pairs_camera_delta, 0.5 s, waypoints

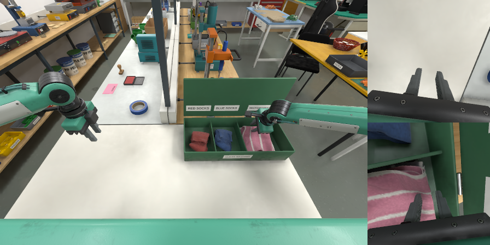R 367 24 738, 0 32 95, 0 -95 32, 28. L -338 45 536, 0 65 76, 0 -76 65, 29. Base. Head 0 49. Camera 630, 0 -66 -75

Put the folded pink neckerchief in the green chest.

R: position x=+1 y=-23 z=-65 rotation rx=-6.2 ry=+0.0 rz=+0.0 | L: position x=+0 y=+0 z=+0 rotation rx=+0.1 ry=+0.0 rz=+0.0 | base forward=+0 left=+0 turn_left=+0.0
